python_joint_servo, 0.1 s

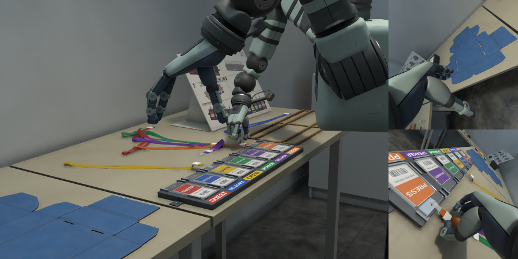R joints 142 46 -24 115 -17 -33 -105, 332 -323 16, -16 6 -99, 36 93 0, 16, tips 14 20 91, 14 59 91, 6 37 63, -8 34 55. L joints 155 2 -86 120 -71 -21 -35, 328 457 271, 0 0 -100, -100 0 0, 81, tips 13 10 103, 18 -89 104, 3 -90 105, -11 -90 102. Torso joints 664. Base. Camera 173 1155 427, 20 -95 -24, -98 -20 -2
right.servo_j([2.473, 0.799, -0.422, 2.006, -0.304, -0.568, -1.824])
right.gripper.move(0.016)
right.move_thumb(0.014, 0.020, 0.091)
right.move_index(0.014, 0.059, 0.091)
right.move_middle(0.006, 0.037, 0.063)
right.move_ring(-0.008, 0.034, 0.055)
left.servo_j([2.698, 0.039, -1.497, 2.102, -1.238, -0.365, -0.612])
left.gripper.move(0.081)
left.move_thumb(0.013, 0.010, 0.103)
left.move_index(0.018, -0.089, 0.104)
left.move_middle(0.003, -0.090, 0.105)
left.move_ring(-0.011, -0.090, 0.102)
torso.move(0.664)
base.move(0.000, 0.000, 0.000)

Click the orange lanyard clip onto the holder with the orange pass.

right.servo_j([2.429, 0.812, -0.393, 1.977, -0.302, -0.585, -1.809])
right.move_thumb(0.013, 0.019, 0.091)
right.move_index(0.014, 0.060, 0.091)
right.move_middle(0.006, 0.037, 0.062)
left.servo_j([2.699, 0.039, -1.499, 2.103, -1.239, -0.366, -0.614])
